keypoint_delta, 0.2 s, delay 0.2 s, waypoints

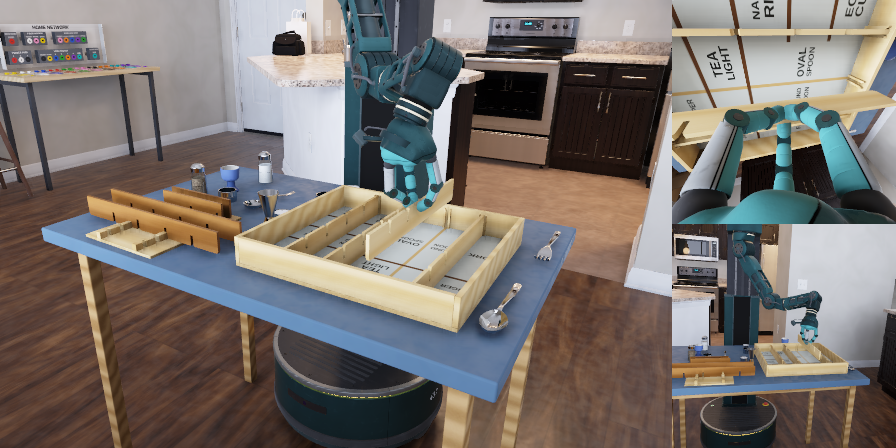R 141 302 885, 17 97 18, 86 -23 45, 0, tips 0 -6 149, 5 3 150, -11 7 151. Base. Camera 415, 0 36 93, 100 -1 0

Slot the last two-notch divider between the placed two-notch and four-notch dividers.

R496519497474508488535488521t500525481i467481466m537479466 B501500500
